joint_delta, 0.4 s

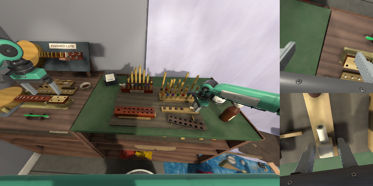R joints 86 65 -104 100 -95 73 -51, 561 -413 955, 1 0 -100, 100 -5 1, 41. L joints 102 79 -85 110 98 -105 32, 481 466 1201, 0 0 -100, 0 100 0, 110. Torso joints 732. Base. Camera 137 0 1527, 72 0 -70, -1 -100 0

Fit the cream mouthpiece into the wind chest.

R500500500500500501500462 B500500500
